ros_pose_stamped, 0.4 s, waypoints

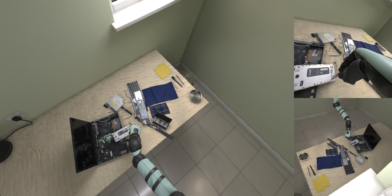R 399 2 860, 11 23 -97, 72 -69 -8, 0, tips 15 39 124, 21 54 125, 5 51 124, -12 43 55, -28 40 51. Base. Camera 246 -34 1777, 30 -22 -93, -59 -81 0
pose: {position: {x: 0.3991, y: 0.0023, z: 0.8600}, orientation: {x: -0.913, y: -0.386, z: -0.098, w: 0.085}}
gripper: {position: 0.0000}
thumb: {thumb_x: 0.0147, thumb_y: 0.0390, thumb_z: 0.1236}
index: {index_x: 0.0210, index_y: 0.0538, index_z: 0.1252}
middle: {middle_x: 0.0050, middle_y: 0.0513, middle_z: 0.1238}
ring: {ring_x: -0.0118, ring_y: 0.0429, ring_z: 0.0553}
little: {little_x: -0.0277, little_y: 0.0399, little_z: 0.0508}
base: {forward: 0.0000, left: 0.0000, turn_left: 0.000}

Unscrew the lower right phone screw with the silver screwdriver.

pose: {position: {x: 0.3973, y: 0.0045, z: 0.8576}, orientation: {x: -0.880, y: -0.456, z: -0.109, w: 0.079}}
thumb: {thumb_x: 0.0156, thumb_y: 0.0534, thumb_z: 0.1185}
index: {index_x: 0.0200, index_y: 0.0440, index_z: 0.1212}
middle: {middle_x: 0.0050, middle_y: 0.0459, middle_z: 0.1212}
ring: {ring_x: -0.0116, ring_y: 0.0421, ring_z: 0.0558}
little: {little_x: -0.0275, little_y: 0.0399, little_z: 0.0507}
base: {forward: 0.0000, left: 0.0002, turn_left: 0.000}
